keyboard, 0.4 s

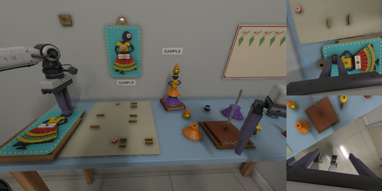R 294 239 152, 0 100 0, 81 0 -59, 128. L -357 299 447, 0 100 1, 4 1 -100, 20. Base. Head 36 26. Camera 333, 0 44 90, 100 0 0

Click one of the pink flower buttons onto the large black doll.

L> a1 f11 x20
